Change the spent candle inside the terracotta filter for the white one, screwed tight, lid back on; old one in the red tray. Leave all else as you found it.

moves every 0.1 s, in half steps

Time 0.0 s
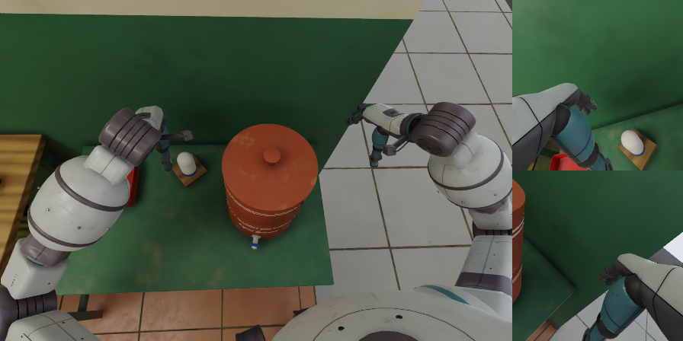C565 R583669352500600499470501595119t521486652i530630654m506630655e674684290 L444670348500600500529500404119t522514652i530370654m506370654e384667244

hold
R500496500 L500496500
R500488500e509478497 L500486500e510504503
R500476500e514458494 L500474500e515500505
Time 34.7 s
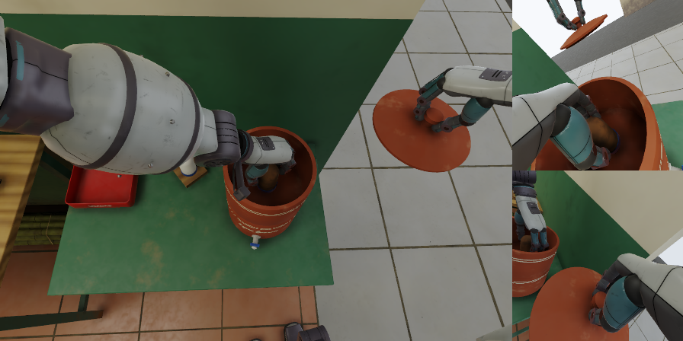C565 R601624340496600504434495575019t521537653i529578654m506575655e706553244 L515661323500600500412500452058t521481653i530403655m506403655e430520273

Le476522497
Le458538493
Le447550490
Le440556485
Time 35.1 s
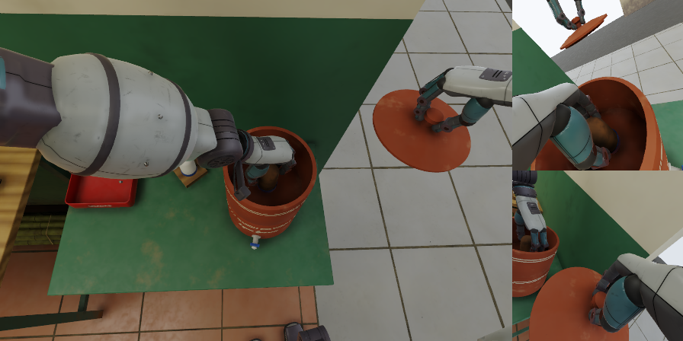C565 R601624340496600504434495575019t521537653i529578654m506575655e706553244 L515661323500600500412499452058t521481653i530403655m506403655e423527272

L501500498e436568484
Le436572482
Le443574482
Le448574484
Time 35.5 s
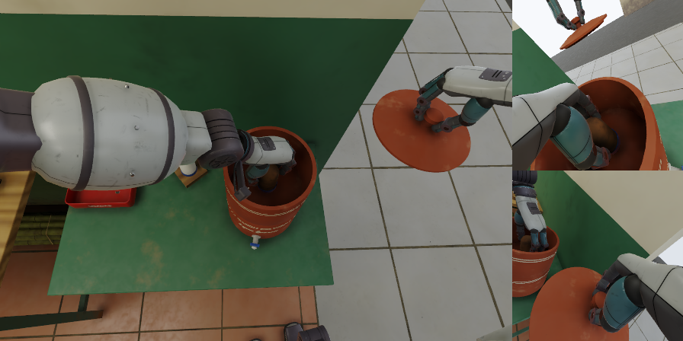C565 R601624340496600504434495575019t521537653i529578654m506575655e706553244 L515661322500600500412499452058t521481653i530403655m506403655e410542268

Le452576481
Le456576480
Le464576482
Le469578484
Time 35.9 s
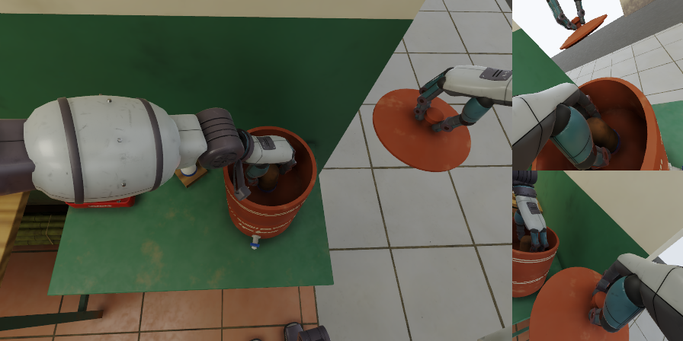C565 R601624340497600504434495575019t521537653i529578654m506575655e706552244 L515661322500600500412499452058t521481653i530403655m506403655e401558264

Le472580483
Le478558483
hold
hold
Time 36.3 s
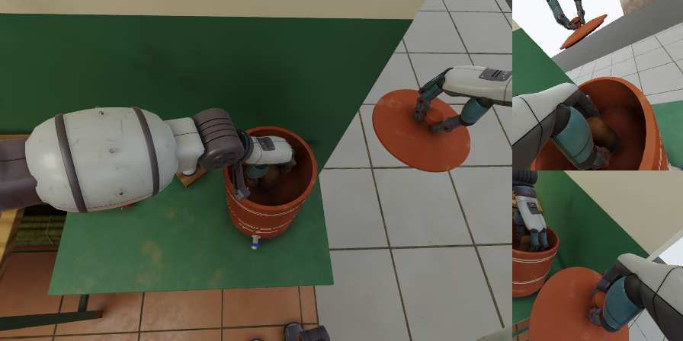C565 R601624340497600504434495575019t521537653i529578654m506575655e706552244 L515661322500600500412500452058t521481653i530403655m506403655e396570261

hold
L500498500500520500500
L500498500500540500500
L500500500501550498500e501556504
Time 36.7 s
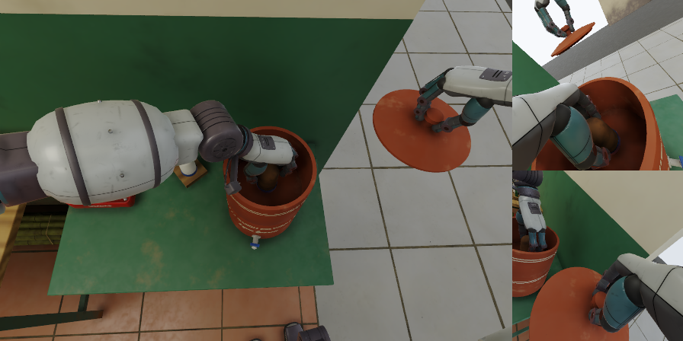C565 R601624340496600504434495575019t521537653i529578654m506575655e706552244 L515661323500600500405500470058t521481653i530403655m506403655e397570262

L501500498501556498500e503596505
L499502497500562500500e512588514
L500500500500572500500
L502500501499582502500
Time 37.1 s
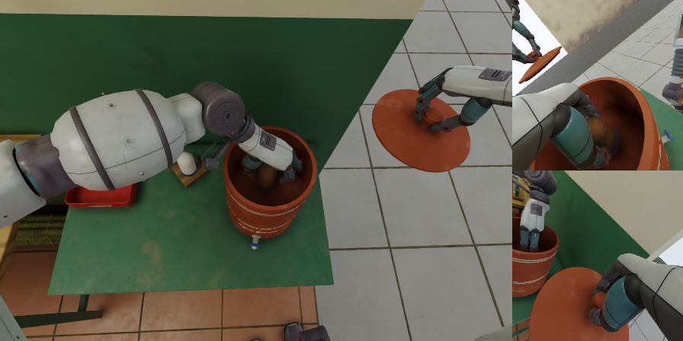C565 R601624340497600504434495575019t521537653i529578654m506575655e706553244 L515661322501600501402500520058t521481653i530403655m506403655e399588265

L502498501499592502500e564520564
L502500501497598501500
L502500501499602502500e582502574
L501502498499604504500
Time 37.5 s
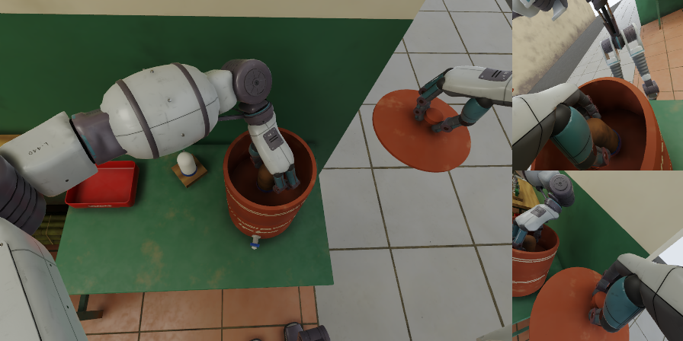C565 R601624340497600504434495575019t521537653i529578654m506575655e706553244 L515661322502600501442500581058t521481653i530403655m506403655e413592279

L500498500501602504500e589472570
L500498500501602504500e587462563
L500496500501602504500e580468552
L501500498501604504500e577450547
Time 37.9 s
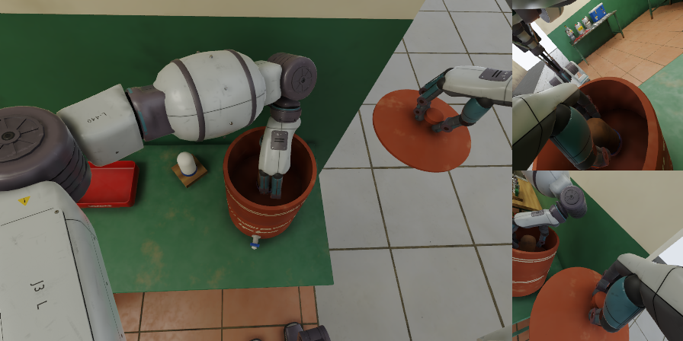C565 R601624340497600504434495575019t521537653i529578654m506575655e706553244 L516661322502600500515500599058t521481653i530403655m506403655e430587291

L499500502503604505500e570434539
L499498502503602505500e556446528
L498498499501590504500
L499498497501572503500e530458512
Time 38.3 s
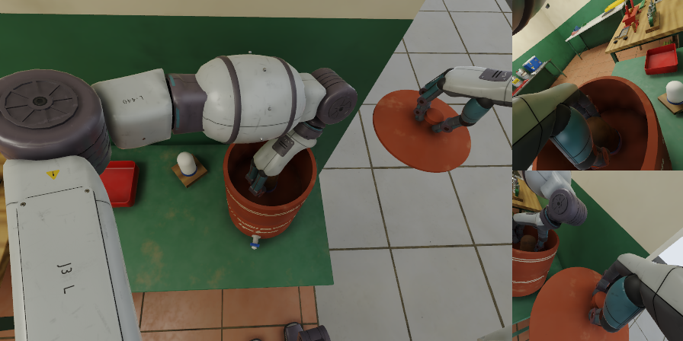C565 R601624340497600504434495575019t521537653i529578654m506575655e706553244 L516661322501600499576500565058t521481653i530403655m506403655e441577297

L498496499503544503500
L498498499
hold
L499500502500500500500
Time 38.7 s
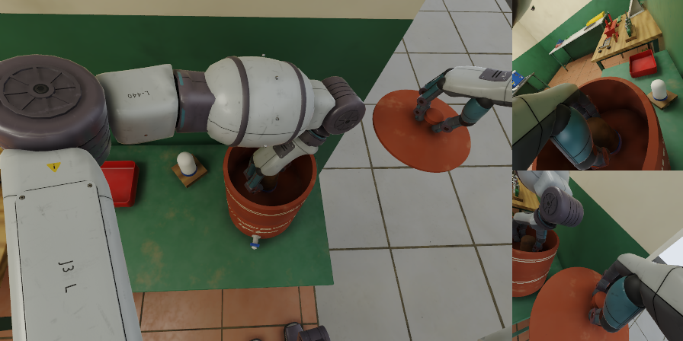C565 R601624340496600504434495575019t521537653i529578654m506575655e706553244 L515661322500600500584500555058t521481653i530403655m506403655e444572298

hold
hold
Lt500499500i500501500m500502500
Lt500495500i500505500m500505500
Ri501489497m500495497 Lm500506500
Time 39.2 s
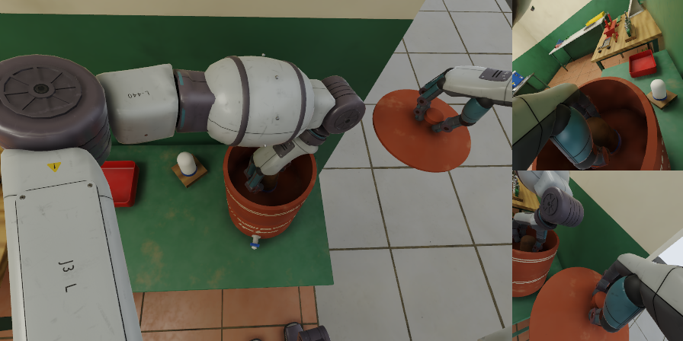C565 R601624340496600504434495575019t521537653i529578654m506575655e706552244 L515661323500600500584500555053t521479653i530406655m506406655e444572298

Lt500495500i500505500m500506500
Lt500496500i500501500m500506500
Lt500496500m500506500
Lt500498499i500503499m500502499
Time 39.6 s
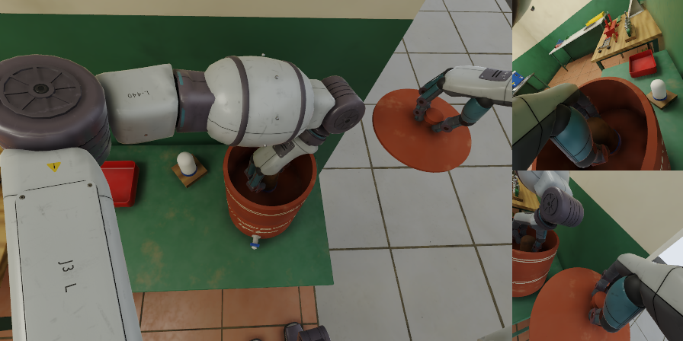C565 R601624340497600504434495575019t521537653i530577654m506575654e706552244 L515661322500600500584500555046t521476654i530407655m506411655e444572298

Lt501486497i500511498m500505498
Lt502474494i500518496m500508497
Lt503468491i500521495m500511496
Lt503469492
L499498497502484501500t503469492i499522495m500511497
L497498497502464501500e490506497
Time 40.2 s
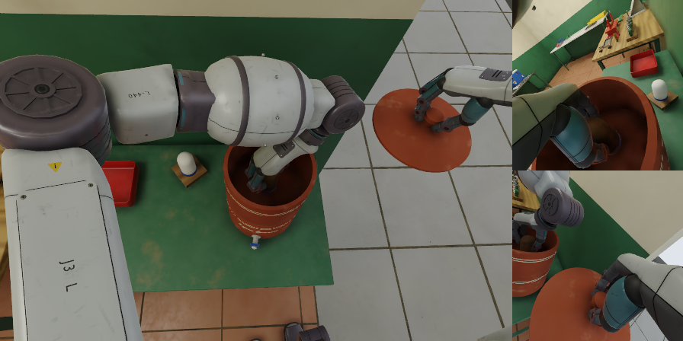C565 R601624340496600504434495575019t521537653i530577654m506575654e706552244 L515661323500600500581500558043t521474653i530409654m506412654e444573298

L496498499500444500500
L496498499499426497500e474518490
L497498497499414497500
L497498497500406500500e451522476
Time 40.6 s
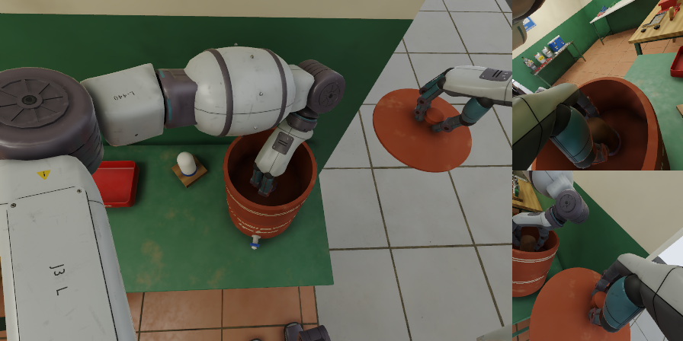C565 R601624340496600504434495575019t521537653i530577654m506575654e706553244 L515661323500600501541500591043t521475653i530410654m505413654e438576296

L497498497500402500500e443518469
L497498497499400497500e429514459
L497500497499400497500
L497500497501400498500e419510445
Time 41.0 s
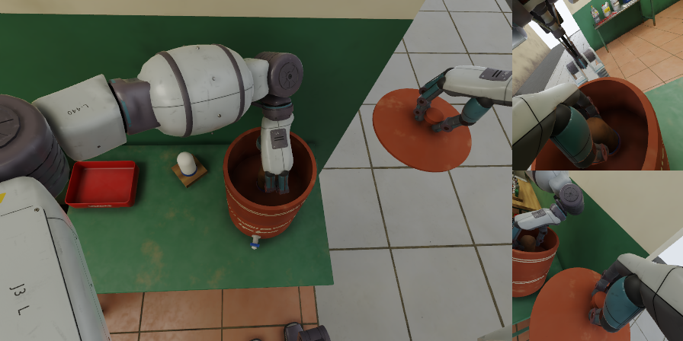C565 R601624340496600504434495575019t521537653i530577654m506575654e706552244 L515661323499600500469499595043t520475653i530410654m505413654e425580288

L497498497501400498500e416498440
L497500497501400498500
L497500497501400498500e421486431
Rt503515496 L497500497501402496500e429468432
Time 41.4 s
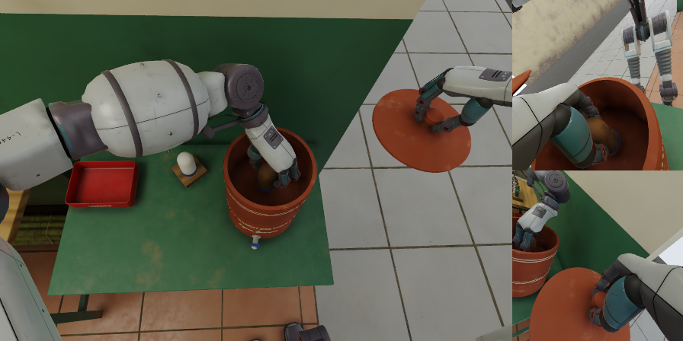C565 R601624340496600504434495575019t521537653i530577654m506575654e706552244 L515661323499600500412499548043t520474653i530410654m505413654e409578275

L497500495501410496500
L497498495503422499500e460452454
L497498495503430499500e479434468
L497500495501442498500
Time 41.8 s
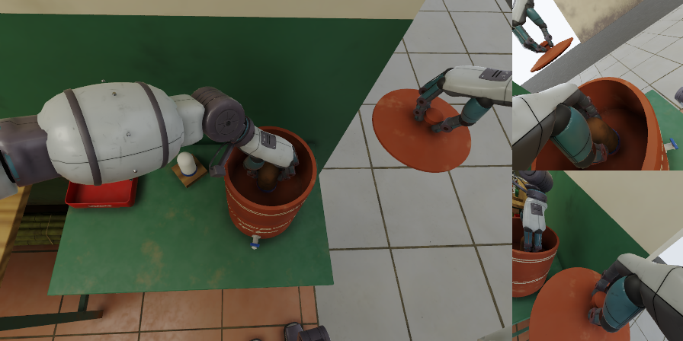C565 R601624340496600504434495575019t522537653i530577654m506574654e706552244 L515661323499600500401499489043t520474653i530410654m505413654e401567266

L497500495501454498500
L497500497502458501500e513426498
L497500495502460501500e515446500
L497500495500460500500
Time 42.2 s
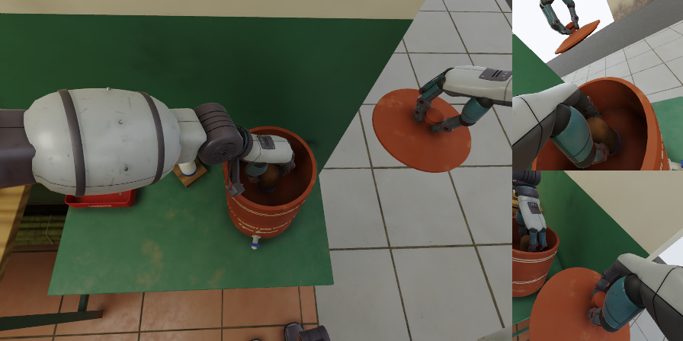C565 R601624340496600504434495575019t522537653i530577654m506574654e706552244 L515661323500600500410500457042t520474653i530410655m505413654e402554265

L497500495500458500500
L499500496500456500500t506469492
L499500496502456501500
L499500496502454501500
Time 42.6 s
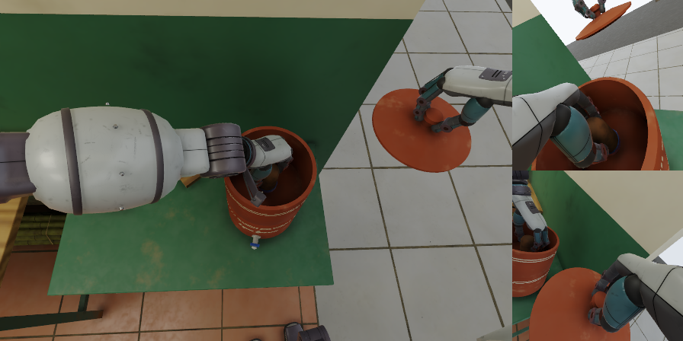C565 R601624340496600504434495575019t522537653i530577654m506574654e706553244 L515661323500600500429500430042t521474653i530410655m505413655e399561263

L499500496500442500500e493556502
L499500496500426500500
L501500496501414503500e526552538
L501498496501406503500
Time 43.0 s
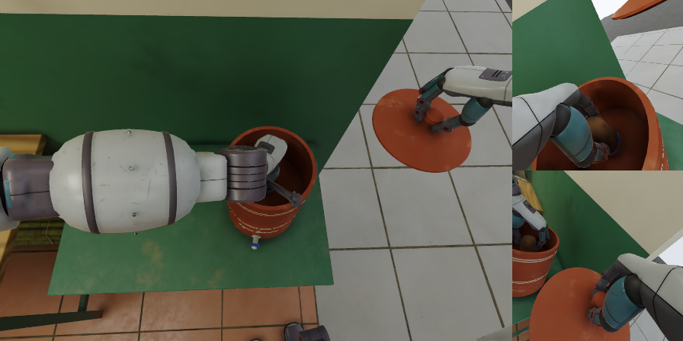C565 R601624340497600504434495575019t522537653i530577654m506574654e706553244 L515661323501600499474500403042t522474653i530409655m505413654e400573266

L501500498501402503500e566536571
L501498498499402502500
L501498498499408502500t502468491e581536570
L501498498501420503500e576524559
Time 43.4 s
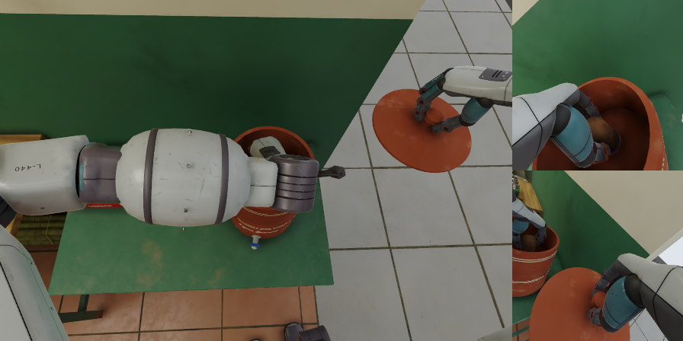C565 R601624340497600504434495575019t522537653i530577654m506574654e706553244 L515661322502600500544499410042t523474653i530410655m505413654e414582280

L501498498501444504500e559502546
L501498498499474504500
hold
hold
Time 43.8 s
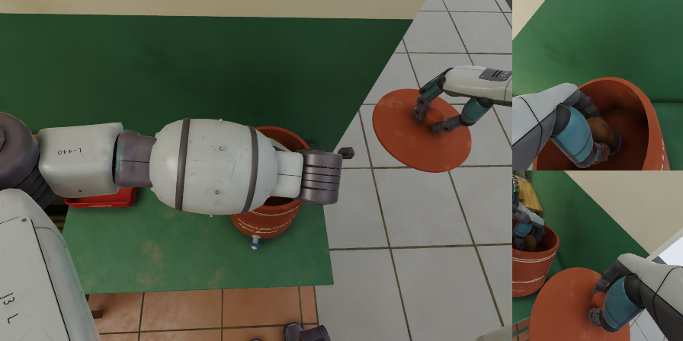C565 R601624340496600504434495575019t522537653i530577654m506574654e706553244 L515661322500600500565500424042t522474653i530410655m505413654e422582286

hold
Rt501515496i499489496m501496498 L498498499500498500500t501482496i499512497m501505498
L498498499500496500500t500498500i500501500m500501500
Lt500501500i500499500m500499500
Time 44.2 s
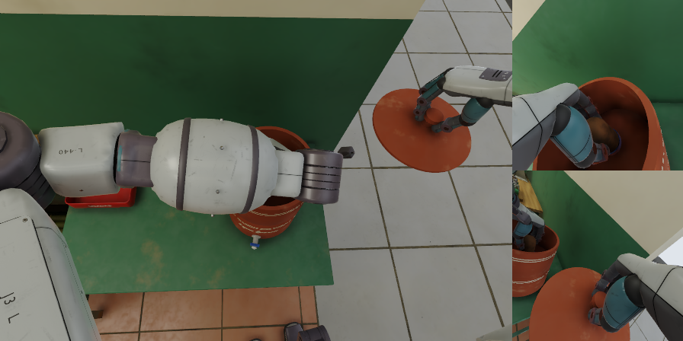C565 R601624340496600504434495575019t522537653i530577654m506575654e706553244 L515661322500600500566500425044t522475653i530409655m505413654e422583286

L499498497500498500500
Li500499500m500499500
L501500498t500500499i500499500m500499500
Lt500503500i500496500m500495500
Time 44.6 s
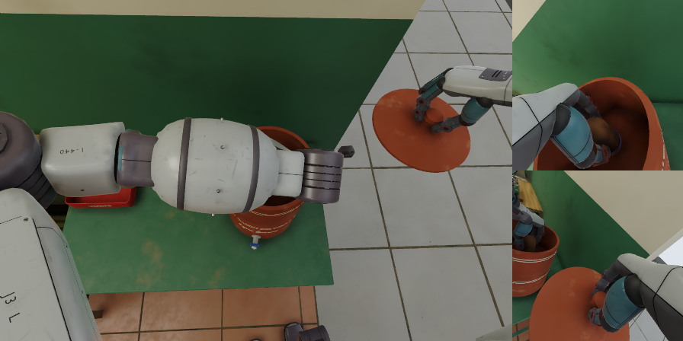C565 R601624340497600504434495575019t522537653i530577654m507575654e706553244 L515661322500600500567500426048t522477653i530407655m505411655e422583286

L500500500500504500500t499506500i500492500m500492500
L498500499500522500500t499505500i500494500e485482489
L498500499500542500500t499502500i500498500m501496500
L498498499500562500500i500502500e447468460
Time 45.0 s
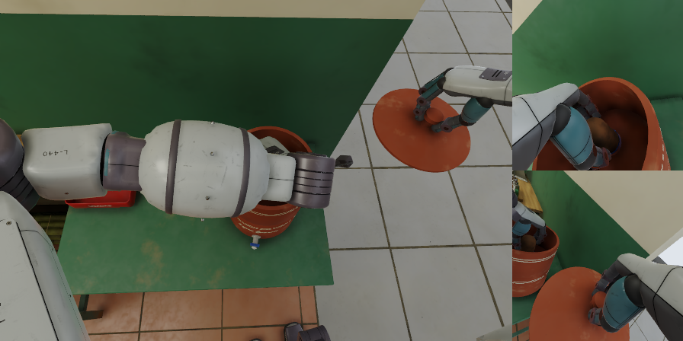C565 R601624340496600504434495575019t522537653i530577654m507575654e706553244 L515661323500600500549500413059t522482653i530401655m505404655e419580284

L499498497501578498500
L498496499501590498500t500499500e423466432
L497500497501596498500e425464426
L498498499501596496500
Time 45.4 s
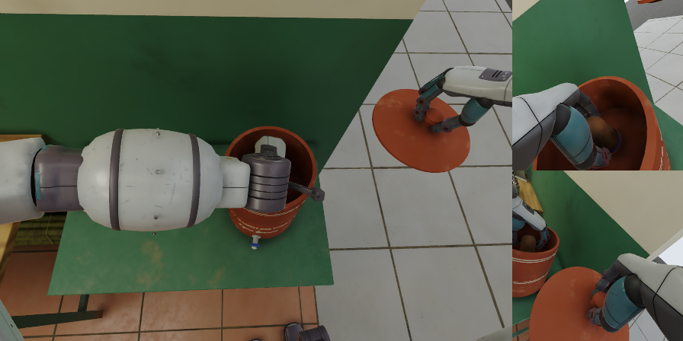C565 R601624340496600504434495575019t522537653i530577654m507575654e706552244 L515661322499600500483500401058t521481653i530403655m506403655e405572272

L498498499499594496500e450458440
L498498499499584497500
L500496500499572497500e497434484
L500498500499564496500
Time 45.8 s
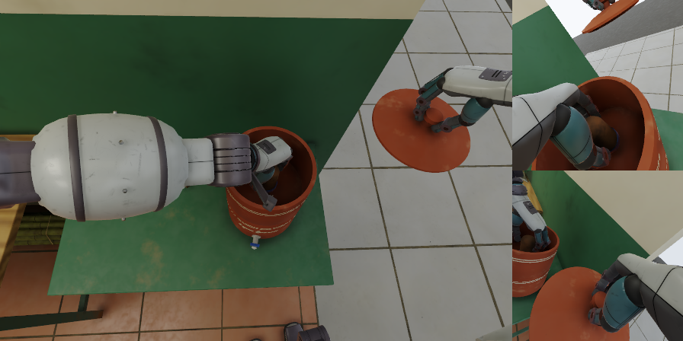C565 R601624340497600504434495575019t522537653i530577654m507575654e706553244 L515661322499600500430499428057t521481653i530403655m506403655e400561264

L499498502499554496500e531420510
L499496502501542498500
L499496502500534500500
L500500500498532499500e512486510
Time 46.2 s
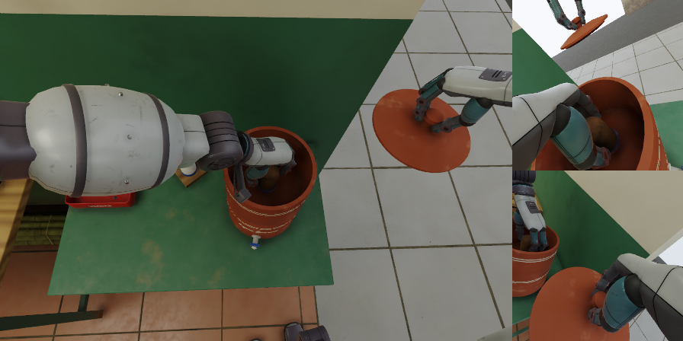C565 R601624340497600504434495575019t522537653i530577654m507575654e706553244 L515661322499600501411500453057t521481653i530403655m506403655e406546266

L499498502500532500500e480544496
L498500499498536499500e463588490
L496498501500544500500e467602492
L499502497499550497500
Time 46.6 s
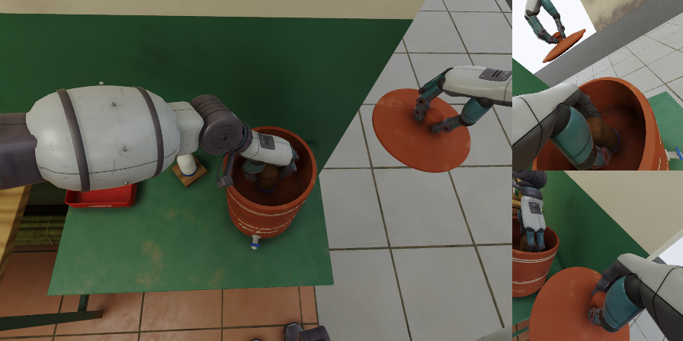C565 R601624340497600504434495575019t522537653i530577654m507575654e706552244 L515661322500600500402500482057t521481653i530403655m506403655e401561265

L501500498499554497500
L502498501500562500500e517554524
L502502501501578503500
L502500501499592502500e553540557
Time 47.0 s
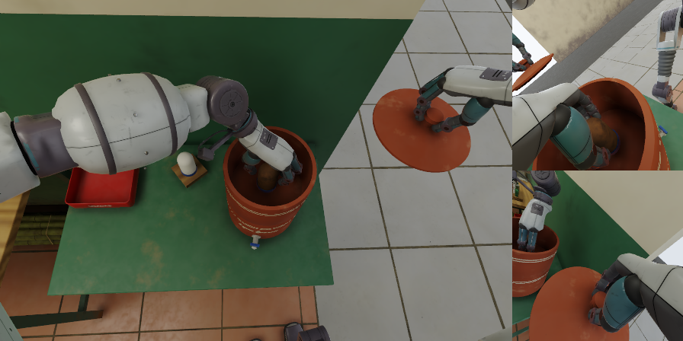C565 R601624340497600504434495575019t522537653i530577654m507575654e706552244 L515661322500600501406500534057t521481653i530403655m506403655e403575270

L500502500499596502500e566528565
L501500503499598502500e575514568
L502500501499600502500e580504565
Rm500497499 L503500499501600504500
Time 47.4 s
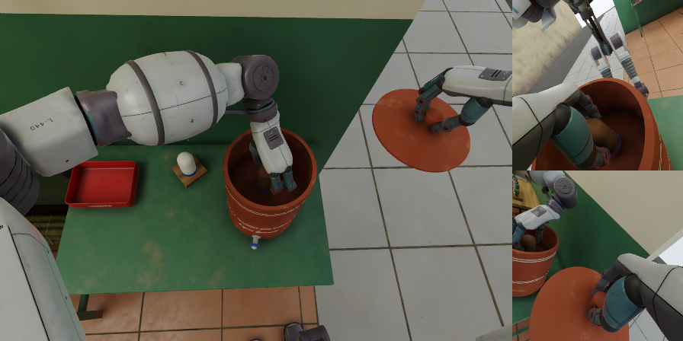C565 R601624340497600504434495575019t522537653i530577654m507575654e706553244 L515661322502600500454501589057t521481653i530403655m506403655e418580283

L502498501501600504500e583480556
L500500500501598504500e584464552
L499498502503598505500e577464543
L500502500503600505500e568472536
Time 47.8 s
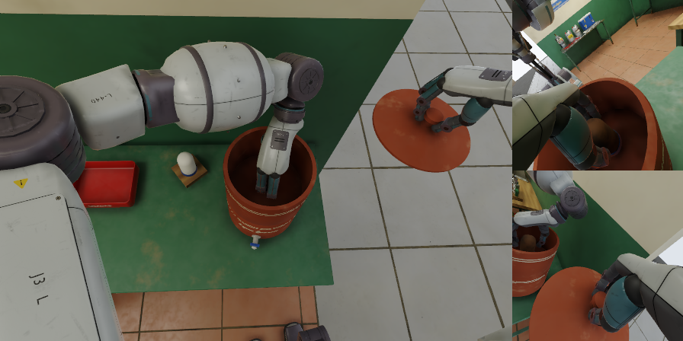C565 R601624340497600504434495575019t522537653i530577654m506575655e706553244 L515661322502600500526500597057t521481653i530403655m506403655e434576293

L500500500503600505500
L499498502503594503500e543472518
L499498502503580503500
L498498499503560503500
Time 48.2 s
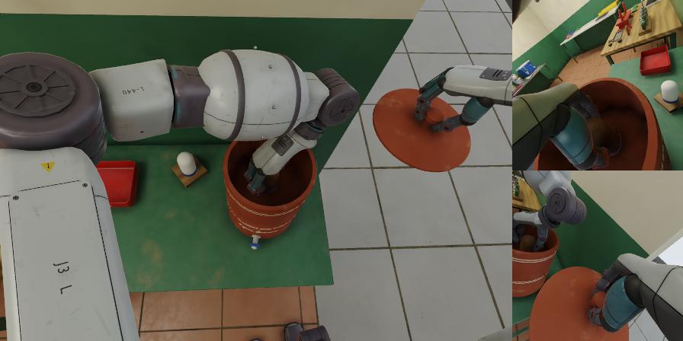C565 R601624340497600504434495575019t522537653i530577654m506575655e706552244 L515661322501600499579500561057t521481653i530403655m506403655e443571297

L498502499503530503500
hold
hold
hold
Lt500497500i500503500m500503500
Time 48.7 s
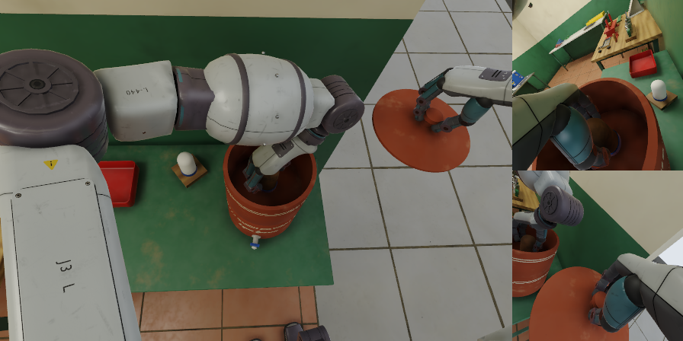C565 R601624340497600504434495575019t522537653i530577654m506575655e706552244 L515661323500600500584500555057t521481653i530403655m506403655e444570298

Lt500495500i500505500m500506500
Li500506500
Lt500496500i500506500m500506500
Lt500501500i500506500m500506500
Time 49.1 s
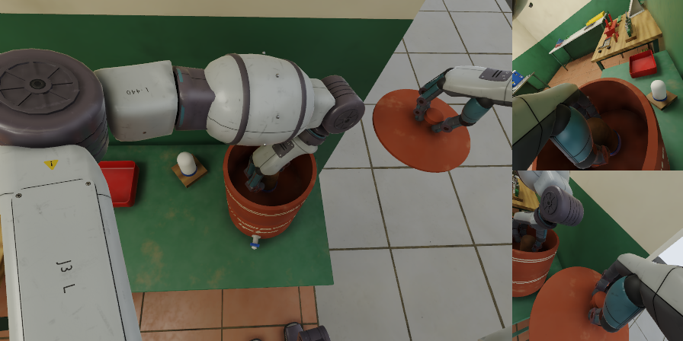C565 R601624340497600504434495575019t522537653i530577654m506575655e706552244 L515661323500600500584500555048t522478653i530408655m506410655e444570298

Li500501500m500506500
Lt500497499i500503499m500501499
L500500500500502500500t501483497i499510497m500503498
Lt502472494i499518496m500507497
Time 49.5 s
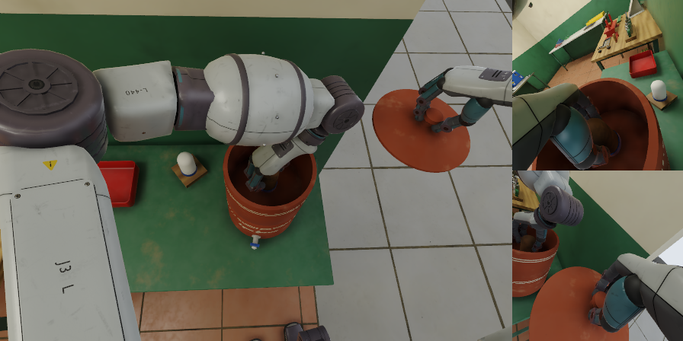C565 R601624340497600504434495575019t522537653i530577654m506575655e706552244 L515661322500600500584500555046t521477653i530410654m506412654e444570298

L501498498500500500500t503467492i499521495m500510497
L501498498500492500500e500494500
L501498498500474500500i500522495m500510497e498500499
L501498498500454500500
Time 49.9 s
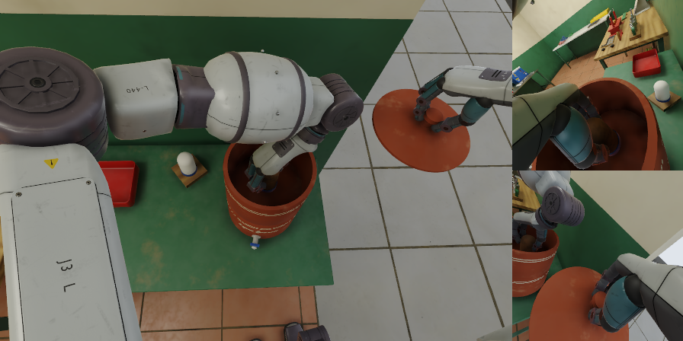C565 R601624340497600504434495575019t522537653i530577654m506575655e706552244 L515661323500600500579500562043t521475653i530411655m506413654e444570298

L499498497500436500500e481520494
L499498497501420498500
L499498497501408498500e456522480
L499500497499404497500e448516473
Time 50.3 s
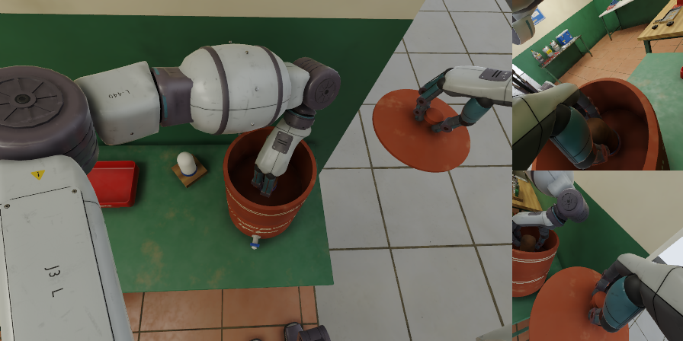C565 R601624340496600504434495575019t522537653i530577654m506575655e706552244 L515661322500600501532499595043t521476653i531412655m505413654e437575295

L499500497499402497500
L499500497501402498500e427516458
L499500497501402498500e425506453
L499500497501402498500
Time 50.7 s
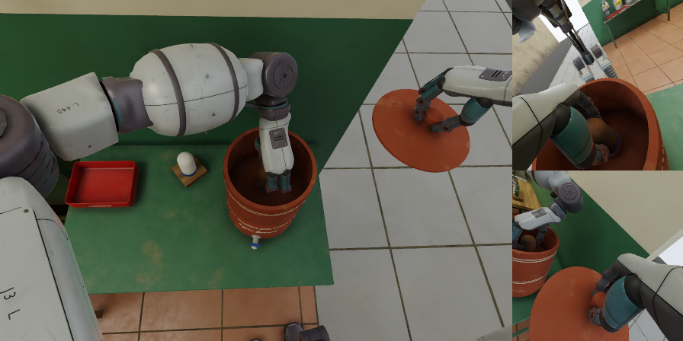C565 R601624340496600504434495575019t522537653i530577654m506575655e706552244 L515661322499600500459499591043t521476653i531412655m505413654e423577287

L496500499501402498500e419498439
L496500499501402498500e420484433
L497500497503402497500
L497500497503406497500e436464436
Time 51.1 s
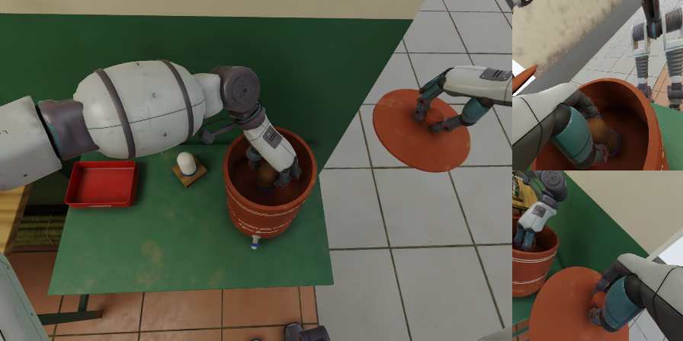C565 R601624340496600504434495575019t522537653i530577654m506575655e706552244 L515661323499600500408499539043t520476653i531412655m505413654e407575274

L497500497503416499500
L497500497503424499500e477428466
L497500497503438499500
L497500497502454501500
